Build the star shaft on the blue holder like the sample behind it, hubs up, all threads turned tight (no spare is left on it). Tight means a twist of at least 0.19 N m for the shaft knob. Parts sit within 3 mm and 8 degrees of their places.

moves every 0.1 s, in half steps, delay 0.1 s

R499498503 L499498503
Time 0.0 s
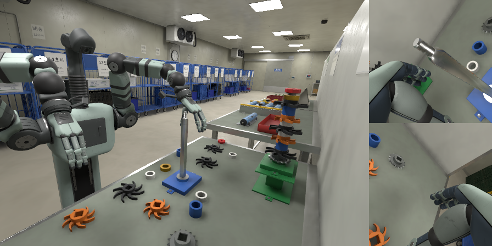C516 R433555356500600500576500435081t513490603i518589604m503590605r489590602e349503359 L510552421501600500425501566081t513510603i518411604m503411605r489410602e426494456

R499496503 L499496503
R498486501e502488499 L498486501e502488499
R498474501e502474499 L498474501e504474498
R498460501e502462499 L499462503e504462498
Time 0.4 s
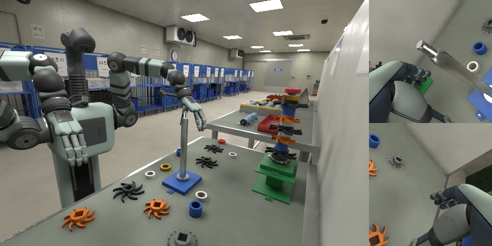C516 R433552355500600500576500435081t513490603i518589604m503590605r489590602e349500360 L510549421501600500425501566081t513510603i518411604m503411605r489410602e426491456

R499452503e503458501 L499452503e503458501
R499448503e502456504 L499446503e502458504
R499452503e501458502 L498452501e503460501
R499456503e502460499 L498458501e502460499
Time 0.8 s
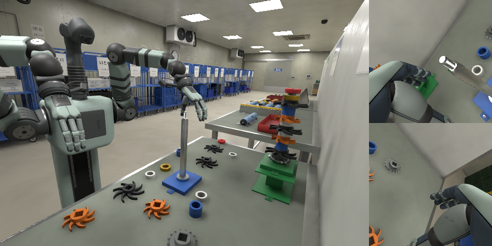C516 R433542356500600500576500435081t513490603i518589604m503590605r489590602e349491360 L510538421501600500425501566081t513510603i518411604m503411605r489410602e426482457

R498460501e502460499 L498460501e504460498
R498458501e502458499 L499458503e502458499
R499458503e502458499 L499458503e504458498
R499458503e502460499 L499458503e504460498
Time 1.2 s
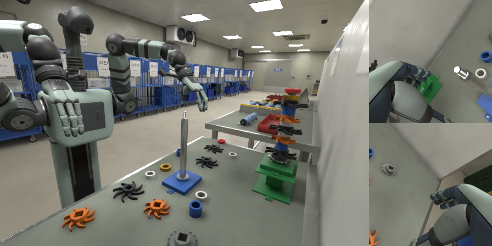C516 R433532356500600500576500435081t513490603i518589604m503590605r489590602e349482360 L510530421501600500425501566081t513510603i518411604m503411605r489410602e426473457

R498460501e502460499 L499460503e502462499
R498460501e502460499 L498460501e502460499
R499458503e502460499 L498460501e502460499
R499460503e504462498 L499460503e504460498
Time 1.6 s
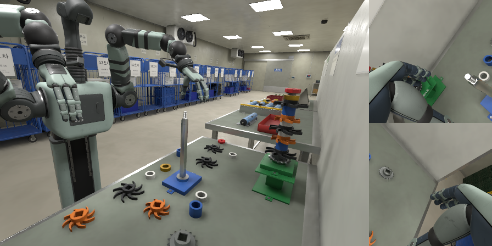C516 R433524355500600500576500435081t513490603i518589604m503590605r489590602e349473360 L510521421501600500425501566081t513510603i518411604m503411605r489410602e426464457

R499460503e502460499 L499458503e504460498
R499462503e502460499 L499460503e503460496
R499466503e503462496 L499468503e502460495
R498480501e504474494 L496482502e504472494
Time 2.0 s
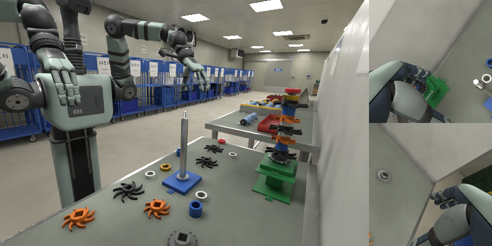C516 R433516356500600500576500435081t513490603i518589604m503590605r489590602e350464360 L510513421501600500425501566081t513510603i518411604m503411605r489410602e426455456

R498492501 L498492501
hold
hold
hold
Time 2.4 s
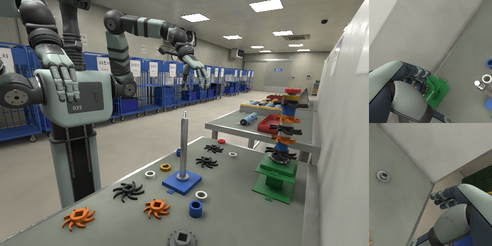C516 R433515355500600500576500435081t513490603i518589604m503590605r489590602e349463359 L510512421501600500425500566081t513510603i518411604m503411605r489410602e426454456

hold
Le503496510
Le506490524
Le506488533
Le507490530
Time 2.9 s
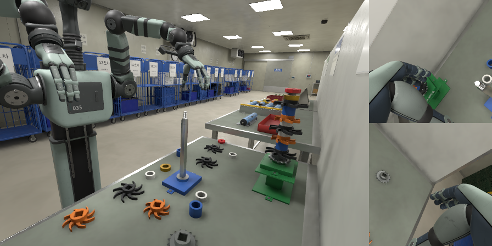C516 R433515355500600500576500435081t513490603i518589604m503590605r489590602e349463359 L510512421501600500425501566081t513510603i518411604m503411605r489410602e427452460

hold
hold
L498500501
hold
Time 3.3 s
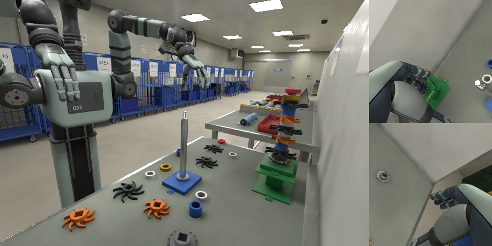C516 R433515356500600500576500435081t513490603i518589604m503590605r489590602e349463359 L510512421501600500425501566081t513510603i518411604m503411605r489410602e427451462

hold
B500501502
B497505513
B494511531
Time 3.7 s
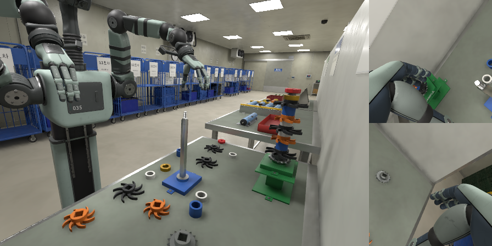C516 R434515356500600500576500435081t513490603i518589604m503590605r489590602e351463360 L510512422501600500424501565081t513510603i518411604m503410605r489410602e427451464

B490517548
B488522558
B487523560
B488521555
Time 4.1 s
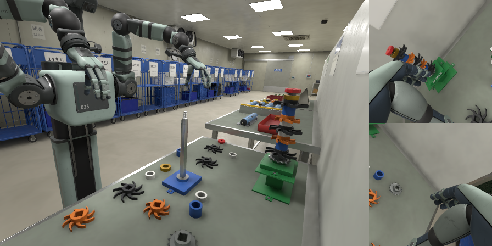C516 R450515375500600500585500447081t513490603i518589604m503590605r489590602e369463367 L515512451501600500416501554081t513510603i518411604m503411605r489410602e427451482

B491515543
B495509526
hold
hold
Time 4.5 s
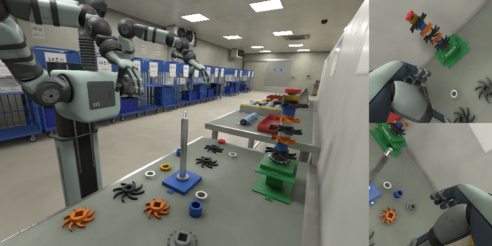C516 R459515391500600500590500456081t513490603i518589604m503590605r489590602e377463372 L516512474501600500410501544081t513510603i518411604m503411605r489410602e426451492

hold
hold
hold
E499501
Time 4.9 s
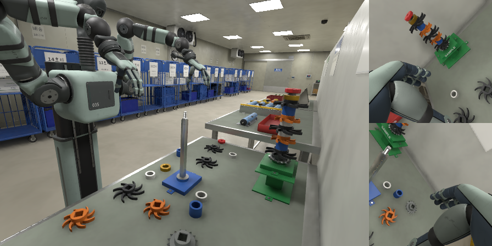C516 R459515389500600500590500456081t513490603i518589604m503590605r489590602e377463372 L516512472501600500410500544081t513510603i518411604m503411605r489410602e426451491

E491509
E478521
L500500498 E473527
E479520
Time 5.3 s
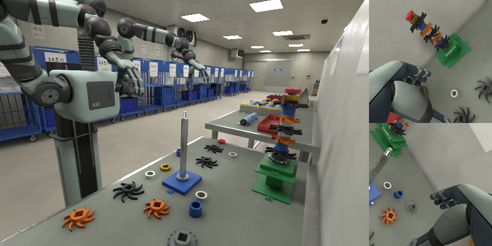C516 R459515390500600500590500456081t513490603i518589604m503590605r489590602e377463372 L516512473501600500410501544081t513510603i518411604m503411605r489410602e426451491

hold
hold
hold
hold
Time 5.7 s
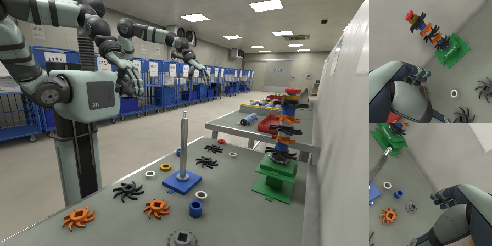C516 R459515390500600500590500456081t513490603i518589604m503590605r489590602e377463372 L516512473501600500410501544081t513510603i518411604m503411605r489410602e426451491

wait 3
Li499500500m500508500r500503501
Li497500500m500529494r500520500
Li496500500m501547476r501549484
Li496500500m502542464r502551462
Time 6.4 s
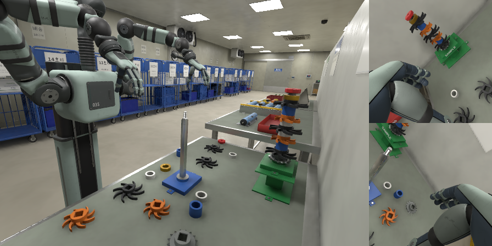C516 R459515390500600500590500456081t513490603i518589604m503590605r489590602e377463372 L516512473501600500410501544072t513510603i515411604m503440599r490433601e426451491

Lm502524467r502534457
hold
Lm500502493
Lm500500495r500500495
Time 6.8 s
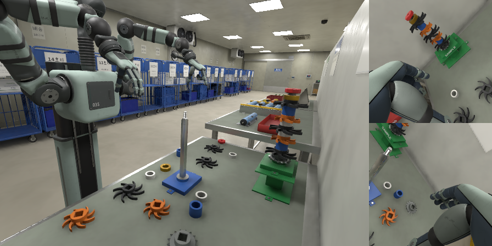C516 R459515390500600500590500456081t513490603i518589604m503590605r489590602e377463372 L516512473501600500410501544060t513511603i513412604m505464566r491467559e426451491

Lr500499496
Ri499500500m500492500r500497501
Ri497500500m500471494r500480499
Ri496500500m501453476r501451484
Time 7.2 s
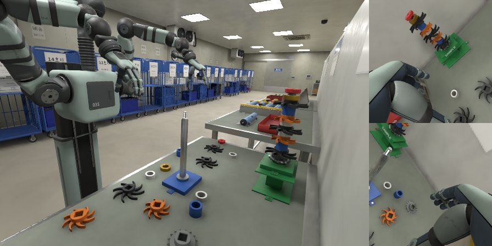C516 R459515390500600500590500456081t513490603i517589604m503579605r489584603e377463372 L516512473501600500410501544060t513511603i513412604m505463563r491466555e426451491

Ri496500500m502458464r502449462
Rm502476467r502467457
hold
Rm500498493r501499490
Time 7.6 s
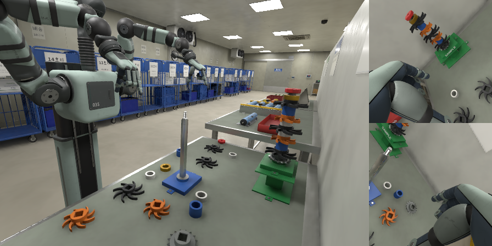C516 R459515390500600500590500456060t513489603i513588604m505537567r491534561e377463372 L516512473501600500410501544060t513511603i513412604m505463563r491466555e426451491

Rm500500495r500500495
R503508497501504497500 L500506506498498501500
R513532483504512492500 L508530516492492501500
R523556469509520489500 L517556526485484501500
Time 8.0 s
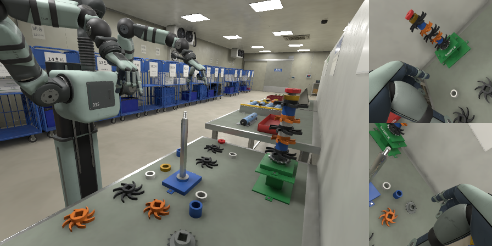C516 R461518388503600501588498453060t513489603i513588604m505537563r491534556e378464371 L517515474500600498409501542060t513511603i513412604m505463563r491466555e427451492

R532572458512526485500 L523576532482480502500
R537580454511530484500 L527584537481478500500
R537584454511532482500 L526588540479476501500
R537584454513532481500 L525588542477474501500
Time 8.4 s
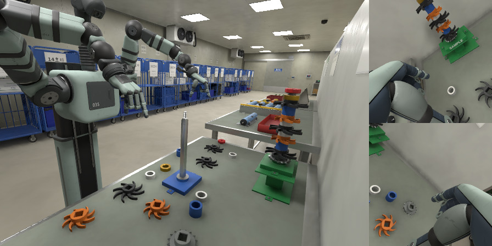C516 R469535378515599508575494434060t513489603i513588604m505537563r491534556e385472364 L523533481501599483404505526060t513511603i513412604m505463562r491466555e438453496

R535582453513532481500e540552470 L524588540479474501500
R535582453511532482500 L526588540479476501500
R537582452511532482500 L525586538479476501500
R537582454511530482500 L525586538479476501500
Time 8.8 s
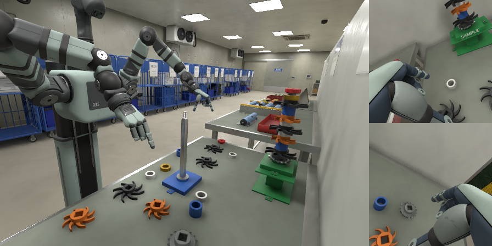C516 R478553367531595511556491418060t513489603i513588604m505537563r491534556e394483359 L529552489505595468400507507060t513511603i513412604m505463562r491466555e454460503

R535584454513530481500 L525588538477476501500
R537584454513532481500 L526588540477476501500
R537582454511532482500 L525586538479476501500
R537584452511532482500 L525588538479476501500
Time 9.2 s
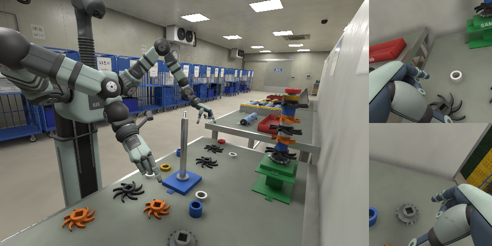C516 R488572357546588510534493406060t513489603i513588604m505537563r491534556e403495357 L536571497511588454401505487060t513511603i513412604m505463562r491466555e470473513

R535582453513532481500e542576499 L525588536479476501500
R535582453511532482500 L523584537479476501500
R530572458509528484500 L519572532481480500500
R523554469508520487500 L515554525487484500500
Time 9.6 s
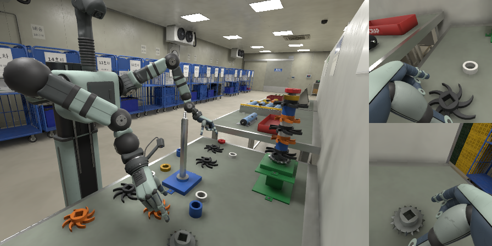C516 R496589347558581505512498401060t513489603i513588604m505537563r491534556e412510358 L541590504518580443404501471060t513511603i513412604m505463562r491466555e481490523

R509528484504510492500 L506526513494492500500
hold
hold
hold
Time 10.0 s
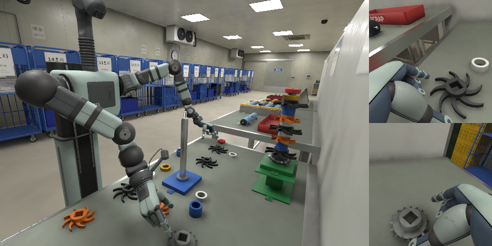C516 R498593345561579504507500400060t513489603i513588604m505537563r491534556e413513359 L543593505520579442406500467060t513511603i513412604m505463562r491466555e482494524

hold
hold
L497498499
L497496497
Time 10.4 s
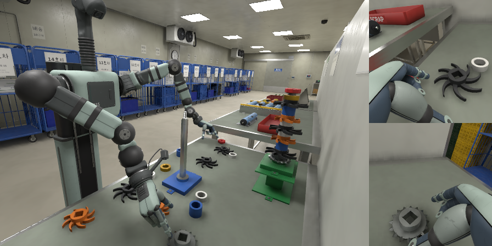C516 R498593345561579504507500400060t513489603i513588604m505537563r491534556e413513359 L543593505520579442406500467060t513511603i513412604m505463562r491466555e482494524

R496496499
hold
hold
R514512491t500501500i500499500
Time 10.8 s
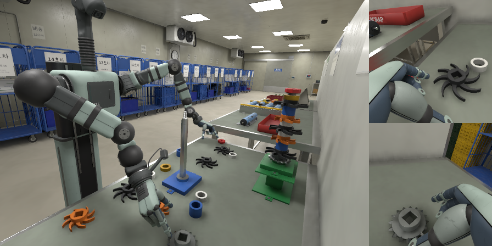C516 R497593344561579504507500400060t513489603i513588604m505537563r491534556e413513358 L543593505520579442406500467060t513511603i513412604m505463562r491466555e482493524

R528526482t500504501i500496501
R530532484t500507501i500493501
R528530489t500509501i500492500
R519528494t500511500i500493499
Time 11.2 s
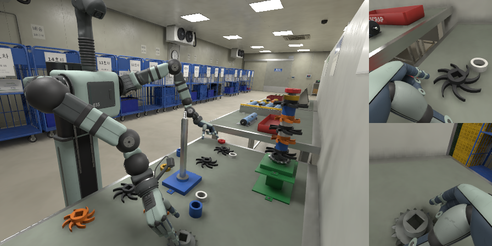C516 R504599341561579504508500400049t513496604i513578607m505537563r491534556e418519362 L543593505520579442406500467060t513511603i513412604m505463562r491466555e482493524

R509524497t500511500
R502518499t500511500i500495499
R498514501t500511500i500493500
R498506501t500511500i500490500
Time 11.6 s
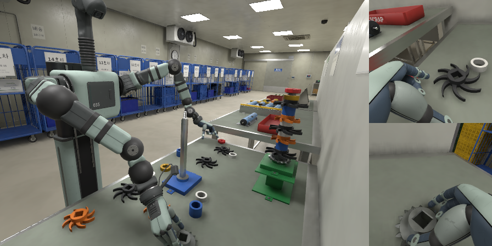C516 R506603341561579504508500400032t513509605i513570605m505537563r491534556e420523364 L543593505520579442406500467060t513511603i513412604m505463562r491466555e482493524

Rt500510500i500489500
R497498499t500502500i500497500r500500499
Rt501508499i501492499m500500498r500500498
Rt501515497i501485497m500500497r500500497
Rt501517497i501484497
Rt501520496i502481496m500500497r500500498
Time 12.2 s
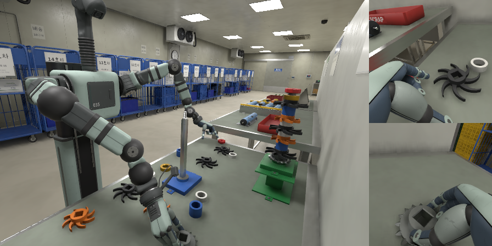C516 R506604341561579504508500400024t513514605i513565605m505537560r491534554e420523364 L543593505520579442406500467060t513511603i513412604m505463562r491466555e482493524

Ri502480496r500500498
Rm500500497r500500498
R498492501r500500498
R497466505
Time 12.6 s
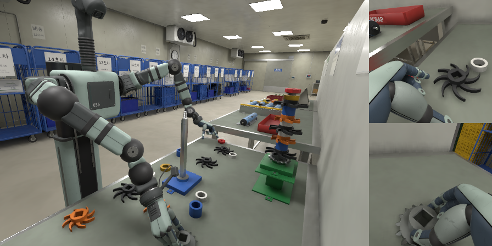C516 R506604341561579504508500400024t512514605i512564605m505537557r491534551e420523364 L543593505520579442406500467060t513511603i513412604m505463562r491466555e482493524

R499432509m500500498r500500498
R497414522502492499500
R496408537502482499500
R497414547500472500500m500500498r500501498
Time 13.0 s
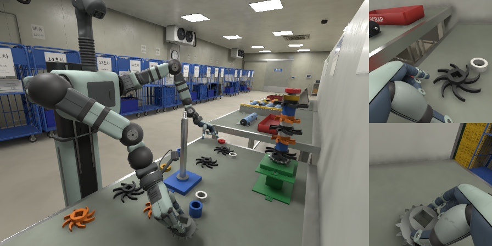C516 R506588346561579509514500401024t512514605i512564606m505537555r491534549e416511361 L543593505520579442406500467060t513511603i513412604m505463562r491466555e482493524

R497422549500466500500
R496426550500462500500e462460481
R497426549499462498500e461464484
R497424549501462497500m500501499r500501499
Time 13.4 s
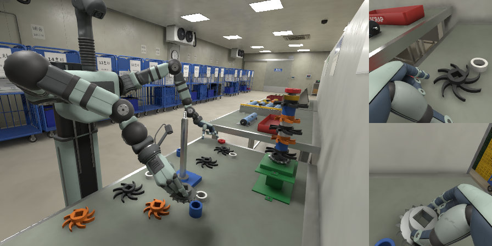C516 R505572357556579524540499408024t512514605i512564606m505537553r491535548e407501358 L543593505520579442406500467060t513511603i513412604m505463562r491466555e482493524

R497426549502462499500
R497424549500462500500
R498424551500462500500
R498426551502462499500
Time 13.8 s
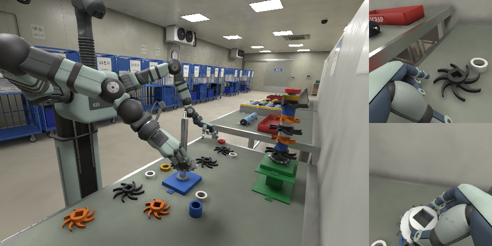C516 R505556368547579539564500423025t512514605i512564606m505538553r491536547e401493357 L543593505520579442406500467060t513511603i513412604m505463562r491466555e482493524

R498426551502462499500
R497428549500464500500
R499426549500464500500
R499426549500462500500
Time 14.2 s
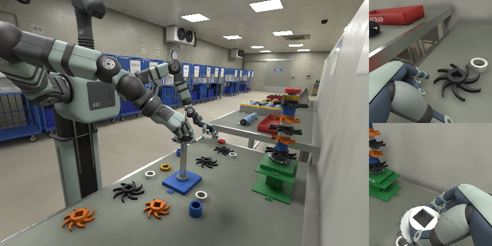C516 R505540380534579551583500444025t512514605i512564606m505538553r491536547e398487359 L543593505520579442406500467060t513511603i513412604m505463562r491466555e482493524

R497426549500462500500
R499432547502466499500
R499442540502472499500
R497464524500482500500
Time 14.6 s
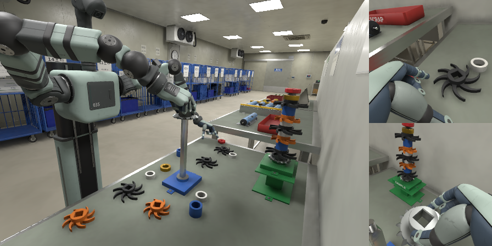C516 R504526391520579558594500467025t512514605i512564606m505538553r491536547e399482362 L543593505520579442406500467060t513511603i513412604m505463562r491466555e482493524

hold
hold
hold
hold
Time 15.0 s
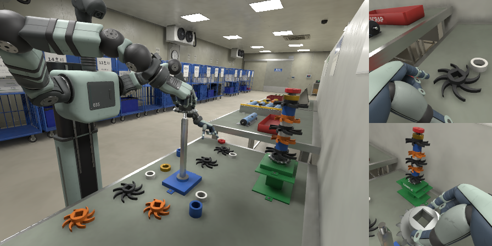C516 R504525391518579558595500470025t512514605i512564606m505538553r491536547e399482363 L543593505520579442406500467060t513511603i513412604m505463562r491466555e482493524

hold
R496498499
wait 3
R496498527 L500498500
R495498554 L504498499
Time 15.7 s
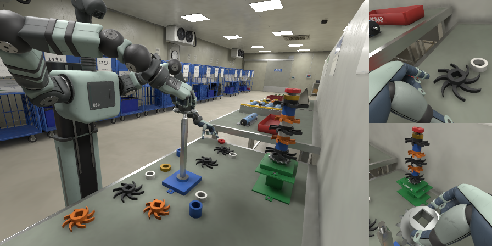C516 R504525393518579559595500470025t512514605i512564606m505538553r491536547e400481363 L543593505520579442406500467060t513511603i513412604m505463562r491466555e482493524

R495496567e517496513 L508498497
R494498565 L507498496
R496506550500498500500 L507498496
R495512529 L509496495
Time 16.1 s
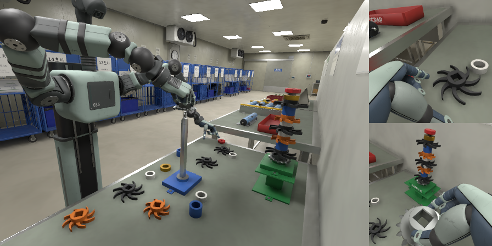C516 R504526407518579558595500470025t512514605i512564606m505538553r491536547e402480366 L545593504520579442406500467060t513511603i513412604m505463562r491466555e483494523

R496526512 L511496494
R497536503 L508496493
R497542499 L509496495
R496544499 L511496494
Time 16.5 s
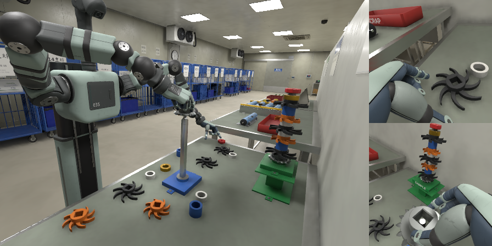C516 R504534408518579559596500470025t512514605i512564606m505538553r491536547e404483365 L548593503520579442406500467060t513511603i513412604m505463562r491466555e483494522

R496554499 L511496494
R496564499 L511496494
R495578497 L511496494
R495584497 L509498495
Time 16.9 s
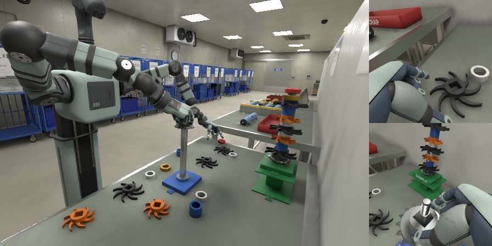C516 R504548408518579558596500470024t512514605i512564606m505538553r491536547e407489363 L551592502520579442406500467060t513511603i513412604m505463562r491466555e483495521

R494586500 L509496495
R494588500 L507496496
R494588500e523558492 L507496496
R494590500 L507496496
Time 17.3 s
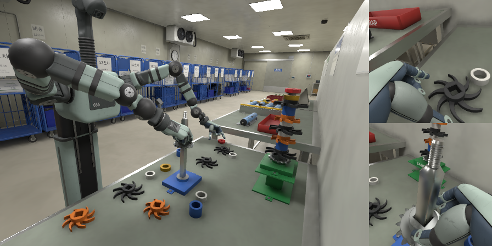C516 R504567408518579558596500470024t512515605i512565606m505538553r491536547e412499361 L553592501520579442406500467060t513511603i513412604m505463562r491466555e484496521

R496590499 L506496494
R494588500 L505496496
R494588500 L503496497
R494586500 L503496497
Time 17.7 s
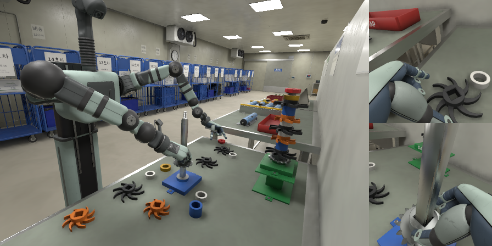C516 R504586408518579558596500471024t512515605i512565606m505538553r491536547e416511361 L555592500520579442406500467060t513511603i513412604m505463562r491466555e484496520

R494564500 L503498497
R494538500 L504498499
R496516499
L497496499
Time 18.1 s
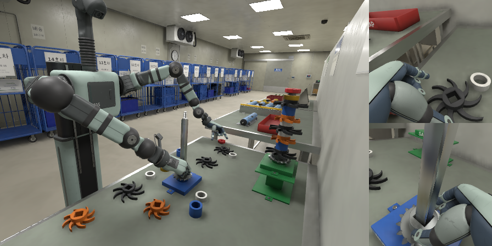C516 R504596408518579558596500471024t512515605i512565606m505538553r491536547e418518363 L556592500520579442406500467060t513511603i513412604m505463562r491466555e484497520

hold
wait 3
L496496499
L494494500
hold
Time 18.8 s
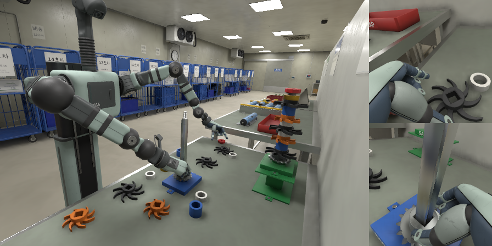C516 R504597408518579558596500471024t512515605i512565606m505538553r491536547e418518363 L556592500520579442406500467060t513511603i513412604m505463562r491466555e484497520

hold
hold
R495498497t501509498i502489498 L509512489t500497501i500504501
R494498496t500501500i500500501 L522526478t500493501i500507501
R494498494t500499500i500501500 L524532471t500490501i500509500
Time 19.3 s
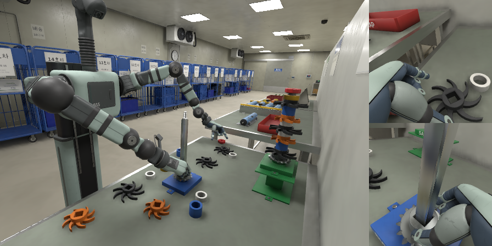C516 R504597408518579558596500471024t512515604i512566606m505538553r491536547e418518363 L557594498520579442405500467057t513509604i513416605m505463562r491466555e485500518

R493496492 L518532473t500489500i500508499
R492494484t500499500i500500499 L510528480t500489500
R489492472t500498500 L504526488t500489500i500506499
R485490463t500495500i500504500m500500501r500500501 L500518494t500489500i500508500
